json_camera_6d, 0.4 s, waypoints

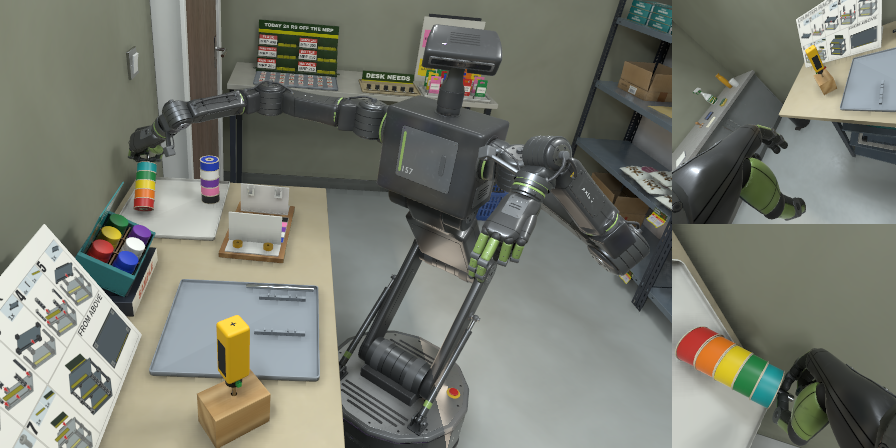R -557 -184 1578, -16 48 86, -98 0 -18, 0, tips 18 35 106, 19 55 108, 7 45 63, -10 43 56, -21 40 53. L 279 74 980, -10 86 50, 61 -34 71, 74, tips 15 -2 124, 24 -91 125, 7 -91 125, -10 -40 66, -21 -39 59. Base. Camera 1652, 9 -86 -50
{"right": {"position": [-0.557, -0.184, 1.578], "rotation": [0.087, 0.876, -0.475, -0.984, 0.001, -0.178], "gripper": 0.000, "thumb": [0.018, 0.035, 0.106], "index": [0.019, 0.055, 0.108], "middle": [0.007, 0.045, 0.063], "ring": [-0.010, 0.043, 0.056], "little": [-0.021, 0.040, 0.053]}, "left": {"position": [0.279, 0.074, 0.980], "rotation": [-0.782, -0.378, 0.496, 0.615, -0.336, 0.714], "gripper": 0.074, "thumb": [0.015, -0.002, 0.124], "index": [0.024, -0.091, 0.125], "middle": [0.007, -0.091, 0.125], "ring": [-0.010, -0.040, 0.066], "little": [-0.021, -0.039, 0.059]}, "base": [0.000, 0.000, 0.000]}

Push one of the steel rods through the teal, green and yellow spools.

{"right": {"position": [-0.566, -0.169, 1.626], "rotation": [0.121, 0.729, -0.674, -0.985, 0.004, -0.173], "gripper": 0.000, "thumb": [0.018, 0.041, 0.104], "index": [0.020, 0.049, 0.104], "middle": [0.007, 0.045, 0.063], "ring": [-0.010, 0.043, 0.056], "little": [-0.020, 0.040, 0.053]}, "left": {"position": [0.279, 0.074, 0.980], "rotation": [-0.782, -0.378, 0.495, 0.615, -0.336, 0.714], "gripper": 0.074, "thumb": [0.015, -0.003, 0.124], "index": [0.024, -0.091, 0.125], "middle": [0.006, -0.092, 0.125], "ring": [-0.010, -0.040, 0.066], "little": [-0.021, -0.039, 0.060]}, "base": [0.000, 0.000, 0.000]}
